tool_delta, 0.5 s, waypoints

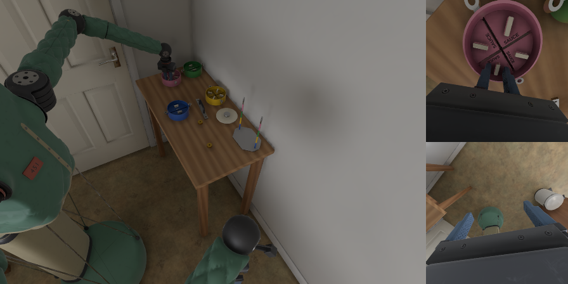R 76 803 206, 0 100 0, 6 0 -100, 110. L -278 1080 1417, 1 100 0, 96 -1 -29, 26. Base. Camera 1129, 1 78 63, 100 -2 0

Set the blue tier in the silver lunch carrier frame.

R500500500500500500500 L449537470500500523494 B500500500
